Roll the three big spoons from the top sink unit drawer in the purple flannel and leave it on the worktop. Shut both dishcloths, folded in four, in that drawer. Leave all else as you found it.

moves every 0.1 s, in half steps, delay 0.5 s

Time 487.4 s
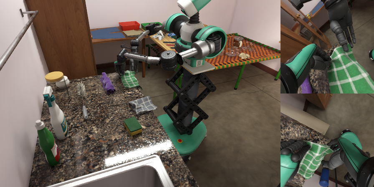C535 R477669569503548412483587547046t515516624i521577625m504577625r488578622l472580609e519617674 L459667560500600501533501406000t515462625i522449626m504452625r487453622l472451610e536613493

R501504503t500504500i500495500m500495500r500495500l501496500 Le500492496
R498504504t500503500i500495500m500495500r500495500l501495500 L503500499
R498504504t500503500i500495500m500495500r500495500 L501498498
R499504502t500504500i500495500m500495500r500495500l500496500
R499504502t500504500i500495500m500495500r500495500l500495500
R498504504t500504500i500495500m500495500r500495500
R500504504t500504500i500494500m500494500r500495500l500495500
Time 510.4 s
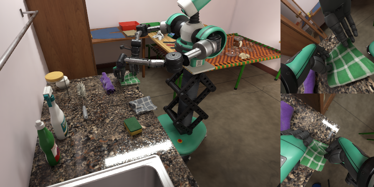C535 R479663548506573432475567570000t514542623i520555626m504552625r487553622l471555610e498611645 L460668537500600501533501406028t515475625i521432625m504432625r488431622l472429609e541610481

R496498525521500508500i500498500l500501500 Lm500500501
R499498529519500507500t500501500 L500498500
R499496533515500505500 L500490500
R498492535510500503500 L500480500
R499486533506500501500 L502464496
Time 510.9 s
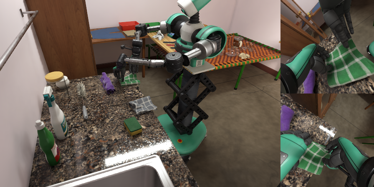C535 R479663550502582443472555579026t515526625i521568626m504567625r487567622l473568609e496610640 L460668537499600501533501406028t515475625i521432625m504432625r488431622l472429609e541610481

R503480530 L504456496
R504486518 L504468497m500500499
R501494507 L503488499
hold
hold
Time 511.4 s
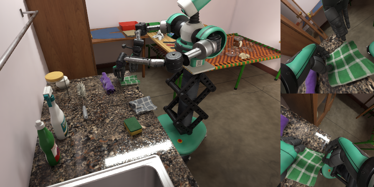C535 R478662559498589455470543585024t515527624i521566625m504566625r487567622l473569609e496607641 L460665537499600501533501406028t515475625i521432625m504432626r488431622l472429609e541609480

hold
hold
R498492504505490507500t500497500i500503500m500503500r500503500l500503500 L504492491502488501500t500501500i500499500m500499500r500499500l500499500
R495486506511478514500 L509486482502474501500
R493484505512472517500e497480501 L513482478504470502500e530480454
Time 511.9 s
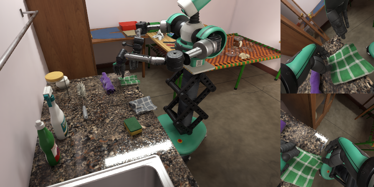C535 R479660562498589455470542586024t515527624i521566625m504566625r487567622l473569609e497606644 L460660537499600501533501406028t515475625i521432625m504432625r488431622l472429609e542607479

R493486505512472517500 L514482480504470502500
R492484507513474518500 L513482479504468502500
R491484509513474518500 L510480480503468504500
R494484508512472517500 L510482480503470504500
R494486508512472517500 L512482481504470502500
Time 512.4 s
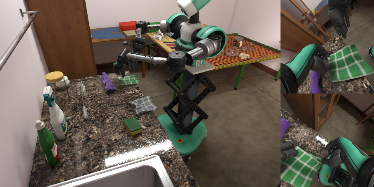C535 R478658563496591459459536584029t515525624i521569625m504569625r487569622l472571609e497605644 L462658535499600502544502410030t515476625i521431625m504431625r487430622l472429609e544606475

R492486507512474520500 L513484479504470502500
R492486507513474518500 L511482479504468502500t500501500i500499500m500499500r500499500l500499500
R494484508512472517500 L512486477503468504500
R494486508512472517500t500498500i500502500m500502500r500502500l500502500e506482514 L513492475502470505500e530478477
R492488503513474518500t500497500i500503500m500503500r500503500l500503500 L513496473501470507500
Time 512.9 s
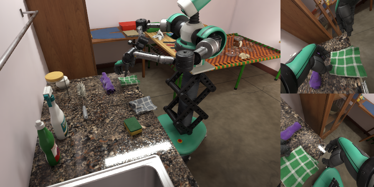C535 R475654565491594468434518573030t515524624i521569625m504569626r487570622l472572609e497601645 L464653529495600504567506426030t515476625i521431625m504431625r487430622l472429609e552601465

R489492499513474518500 L514496471501470507500
R488496496512472517500 L514498471501470507500
R486498497512472517500 L513498471501470507500
R486498497512472517500 L512500472503470508500
R488498496512474517500 L512500472502470510500
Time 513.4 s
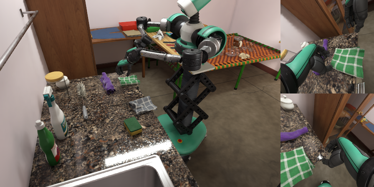C535 R473651567482595476417498555031t515524624i521570625m504570626r487571622l472573609e498598649 L467650523490599505585511448032t514476625i521430625m504430625r487429622l472428609e559596459

R488498496512474517500 L513498473500470509500
R487500495513472518500 L513498471501470507500
R487500495512472520500e506492514 L513498471501470507500
R487498495511474519500 L512500472500470509500e515504492
R487498495512474517500 L513498473500470509500
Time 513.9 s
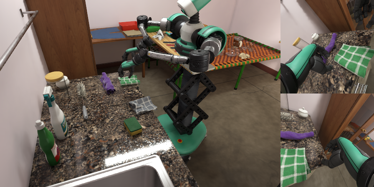C535 R469650566472594481407479532035t515522624i521572626m504572626r487573622l472575609e499596651 L470650515482598503595518473032t514476625i521430625m504430625r487429622l472428609e567596454

R487498498512472517500 L512496472500470509500
R487500498512472517500 L513500473501470507500
R487500498512472517500 L512500472501470507500
R486498497512474517500 L512500472501470507500
R487498495512476517500 L511498474501472507500
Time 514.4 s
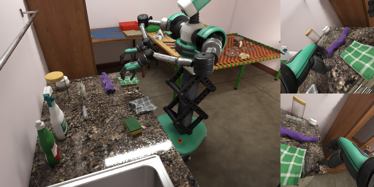C535 R465649565462591484407463508035t515522624i521572626m504572626r487573622l472575609e501595654 L473649508475597498597525497032t514477625i521430625m504430625r487429622l472428609e572598451

R492500498508484511500 L508498484500482504500
hold
hold
L500500500500500500500
L500500500
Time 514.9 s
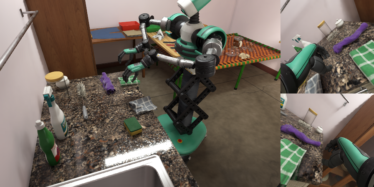C535 R461649564452586483417449478035t515522624i521572626m504572626r487573622l472575609e504595660 L476649500469594490591533526032t514477625i521430625m504430625r487429622l472428609e574601450

hold
B495503500
B486509499
B475516498
B467522498
B461526498
B457528497
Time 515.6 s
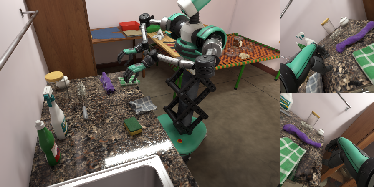C535 R460649564450585483420447473035t515522624i521572626m504572626r487573622l472575609e505595661 L477649498468594489589534531032t514477625i521430625m504430625r487429622l472428609e574602450

B455529497
B456528497
B460526497
B467522498
B475517499
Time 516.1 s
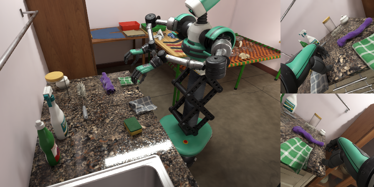C535 R476649561450585483420447473035t515522624i521572626m504572626r487573622l472575609e521595658 L492649495468594489589534530032t514477625i521430625m504430625r487429622l472428609e589602446

B484510499
hold
hold
hold
hold
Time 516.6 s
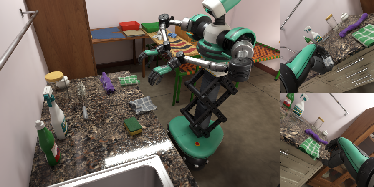C535 R500649557449585484419447474035t515522624i521572626m504572626r487573622l472575609e547595653 L515648491467594489589534530032t514477625i521430625m504430625r487429622l472428609e613602441

hold
hold
hold
hold
L498506499499500502500
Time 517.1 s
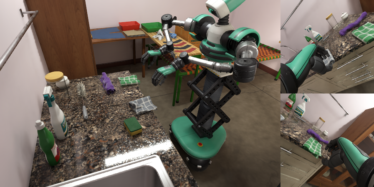C535 R505649556450585484419447474035t515522624i521572626m504572626r487573622l472575609e551595652 L520649490468594489589534529032t514477625i521430625m504430625r487429622l472428609e617602440

L502528496496506512500
L506554492495512524500
L511570492495514529500
L511574492494514530500
L508574493494514530500e527544500
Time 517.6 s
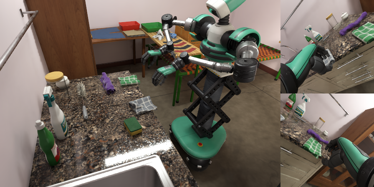C535 R506649556449585484419447474035t515522624i521572626m504572626r487573622l472575609e552595652 L521649490468594489589534529032t514477625i521430625m504430625r487429622l472428609e617602439

L506572492494514530500e521542504
L506570492494516530500e517544506
L504570493494516530500e510546512
L492562494495516531500e496544516
L481554497498518530500
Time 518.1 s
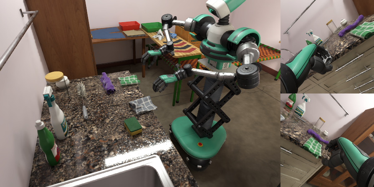C535 R506649556449585484419447474035t515522624i521572626m504572626r487573622l472575609e552595652 L521662488449586489583552520032t514477625i521430625m504430625r487429622l472428609e624611438

L476552499499520529500
L473548500499518529500
L471550499499518529500
L469548500500518527500
L453544501501512516500
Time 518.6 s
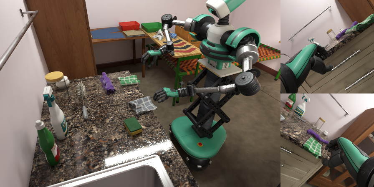C535 R505649556449585484419447474035t515522624i521572626m504572626r487573622l472575609e552595652 L521679486427568494568573506032t514477625i521430625m504430625r487429622l472428609e627622440

L437536500
L453518499
L482506500
hold
hold
